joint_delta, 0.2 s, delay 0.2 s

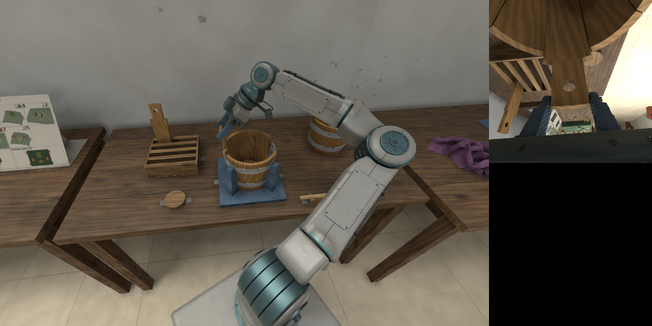R joints 85 69 106 103 -39 71 -44, 514 -114 266, 26 58 -77, -91 41 0, 50. Torso joints 464. Base. Camera -7 108 678, 60 -36 -71, -52 -85 0

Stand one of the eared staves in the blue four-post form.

R502511491514487489501488
